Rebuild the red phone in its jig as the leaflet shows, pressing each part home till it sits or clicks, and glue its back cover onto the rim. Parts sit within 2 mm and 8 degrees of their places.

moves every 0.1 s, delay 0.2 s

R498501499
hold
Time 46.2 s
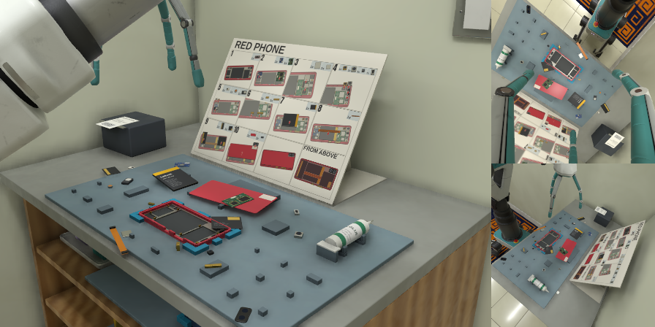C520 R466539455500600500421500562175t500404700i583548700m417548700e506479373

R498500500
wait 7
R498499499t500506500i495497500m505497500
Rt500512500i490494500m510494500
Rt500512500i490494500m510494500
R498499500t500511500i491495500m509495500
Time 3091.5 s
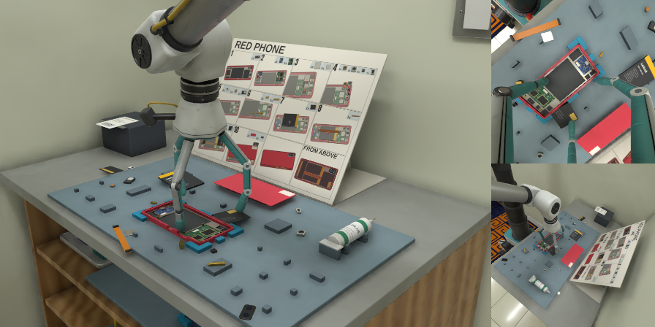C520 R483595449496599513542490590116t500436699i555531700m441530698e516477366

Rm507503502
Rm507504502
Rm508504502
Rt500499500
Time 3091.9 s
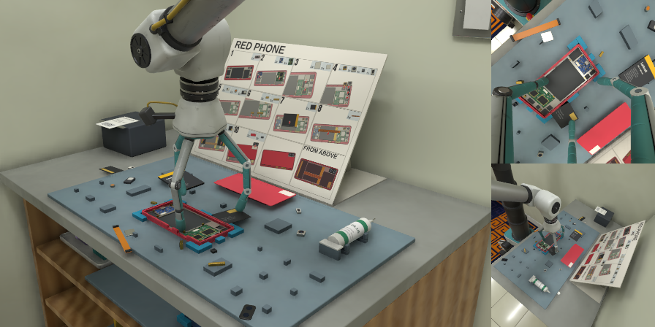C520 R483595449496599513542490590116t500436699i555531700m442531699e516477366

Rm509504502
Rm509505502
Rt500500501m509505502
Rm509504502
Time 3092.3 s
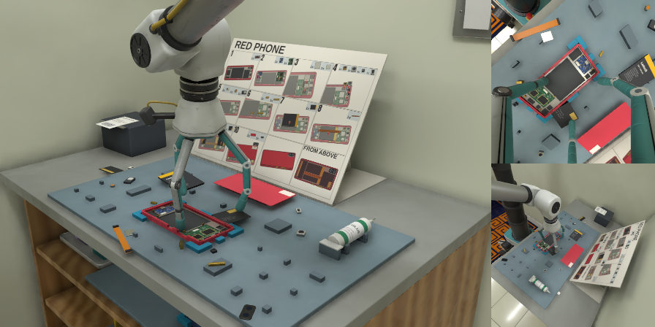C520 R483595449496599513542490590116t500436699i555531700m442531699e516477366

hold
hold
R498508499
R499502498501502501500
R500497497502504501500m506500501
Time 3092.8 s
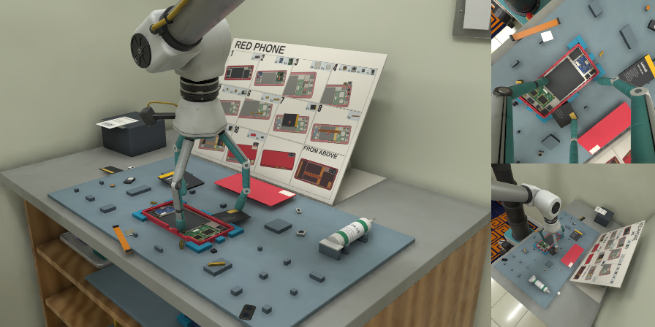C520 R483595449496599513542490590115t500435700i555531700m446534700e516477366

R500496497502504501500m504499501
Rm502498500
Rm497497499
Rm494498499
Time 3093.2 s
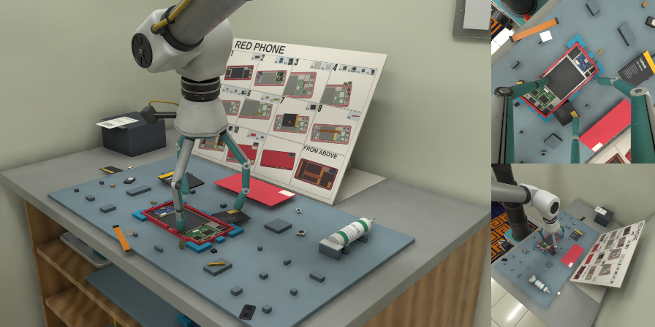C520 R484595448496599514545489588112t500436700i555531700m451535701e516477364

Rt500500499
hold
R498503500
R498508500
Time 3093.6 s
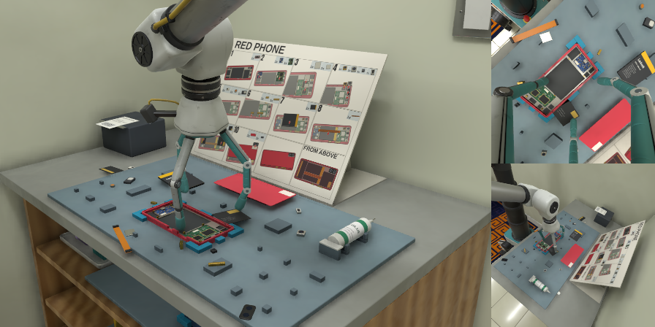C520 R484594448496599515546489588114t500436700i555531700m446532700e517477363

R498510500500499500500
R497509501499496500500
R496508501499494501500m499500500
Rt500501501
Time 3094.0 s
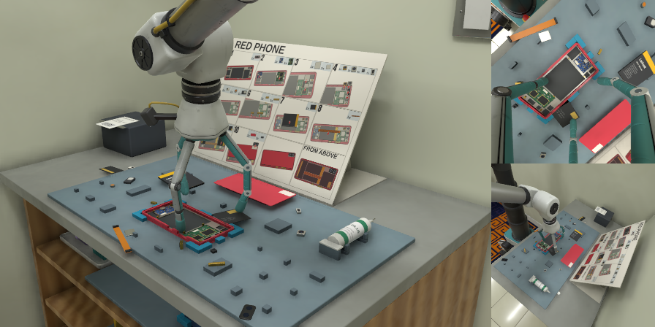C520 R484595448496599515545489588115t500435699i555531700m445532700e516478363

hold
Rm503502501
Rm504503501
Rm505503501
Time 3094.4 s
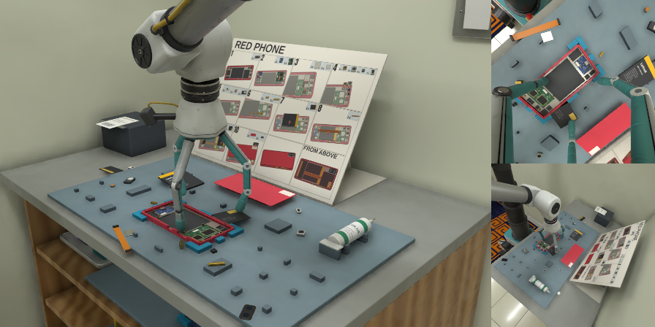C520 R483595449495599513541490590117t500435699i555531700m441530699e516477365

hold
Rm506504502
Rm506504502
hold
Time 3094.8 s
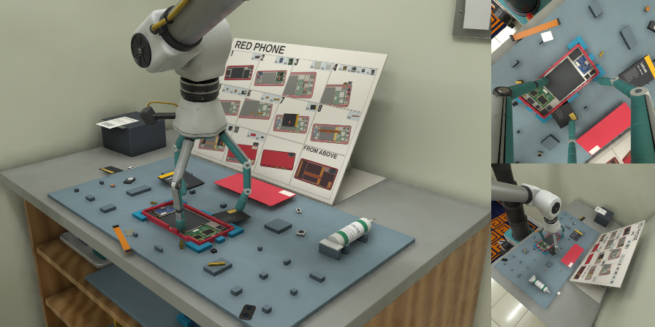C520 R483595449496599513542490590116t500436699i555531700m442530698e516477366

Rm506505502
Rm507505502
hold
Rm507506502
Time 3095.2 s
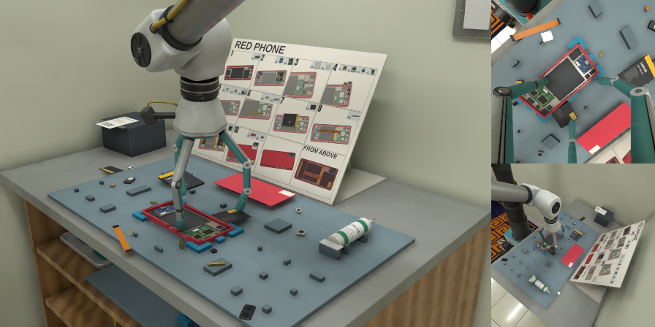C520 R483595449496599513542490590116t500436699i555531700m443531699e516477366

Rm507505502
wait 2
Rm506503501
R498505498501501501500
R499499497502504501500t500502501m505501501
R500496497502505501500
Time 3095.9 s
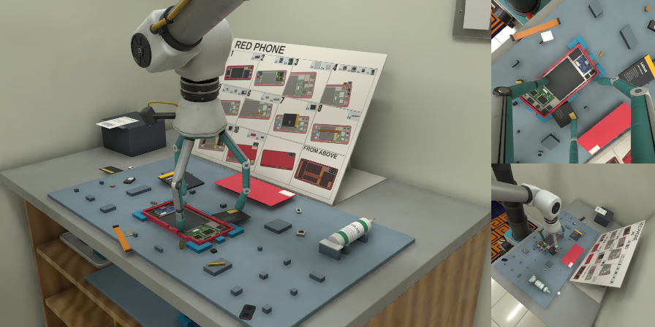C520 R483595449496599513542490590116t500436700i555531700m445534700e516477366

Rt500501500m502498500
Rt500499499m499497499
Rm496497499
Rm495498499
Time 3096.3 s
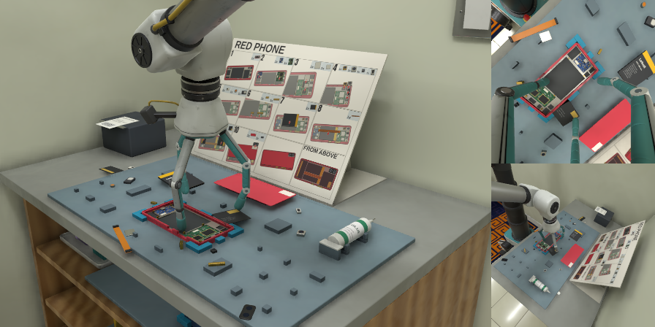C520 R484594448496599514546489588112t500437700i555531700m450535701e516477363

hold
hold
R498505499
R498509499
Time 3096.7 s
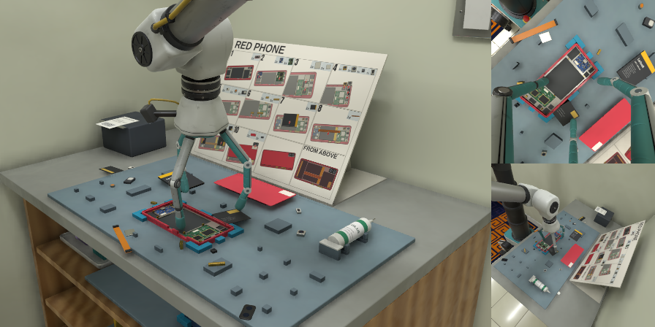C520 R484594448496599515546489588115t500436699i555531700m445532699e517477363

R497511500499497500500e499501510
R496508501499494500500
R496507501
R498507501500496501500m502501501
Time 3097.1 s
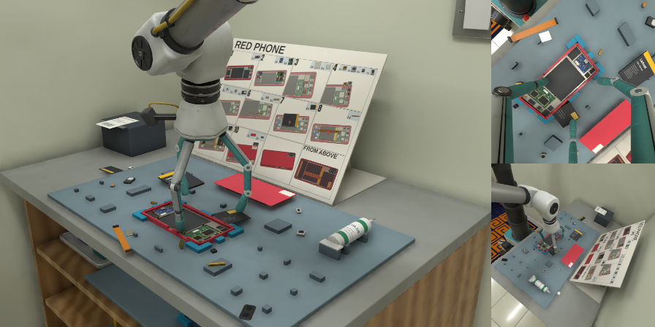C520 R483595448496599514545489589115t500436699i555531700m444532699e516478363

hold
Rm505503502
Rt500500501m506504502
hold
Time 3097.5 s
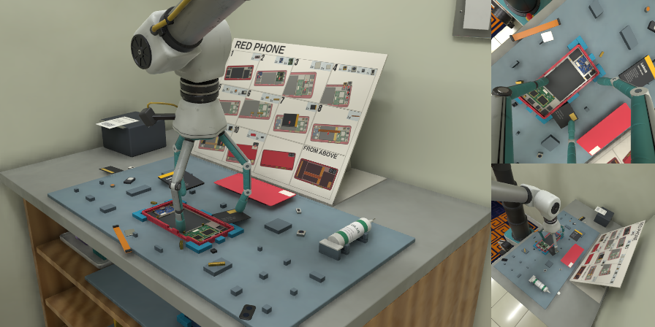C520 R483595449496599513542490590116t500436699i555531700m441530698e516477365

Rm507505502
hold
Rm508506502
R498509499
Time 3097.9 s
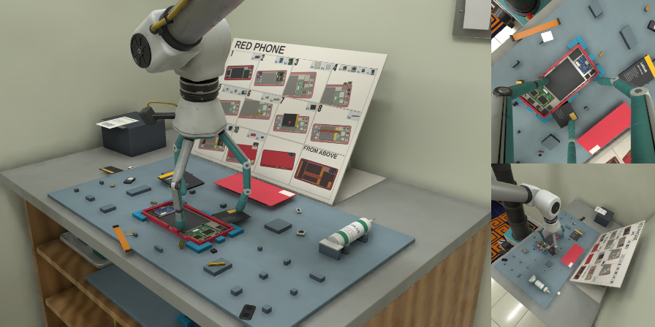C520 R483595449496599513542490590116t500436700i555531700m442530699e516477366

Rm508506502
Rm508506502
hold
Rm508505501
